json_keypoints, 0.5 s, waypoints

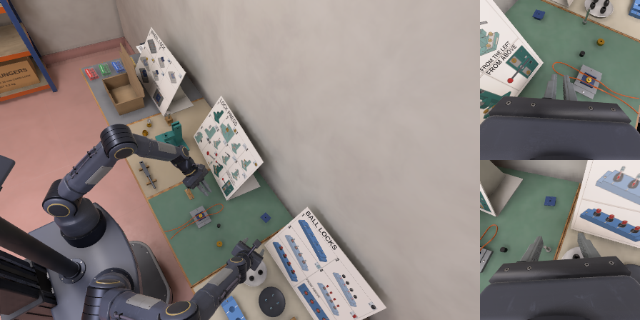R 601 -289 101, 65 25 -72, 36 -93 0, 70. L 564 29 90, 27 -65 -71, -93 -38 -1, 12. Base. Camera 254 -442 1253, 39 39 -84, 82 -55 12
{"right": {"points": [522.6, -318.7, 187.2, 584.4, -246.8, 101.0, 617.0, -330.5, 101.4]}, "left": {"points": [531.9, 106.6, 175.6, 549.3, 22.7, 90.1, 579.2, 34.8, 90.3]}, "base": [0.0, 0.0, 0.000]}

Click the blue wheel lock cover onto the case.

{"right": {"points": [605.6, -248.4, 144.5, 678.9, -184.2, 61.3, 700.2, -271.4, 61.1]}, "left": {"points": [466.0, 203.5, 205.4, 501.3, 125.0, 120.2, 527.7, 143.5, 120.2]}, "base": [-0.1, -0.3, 0.000]}
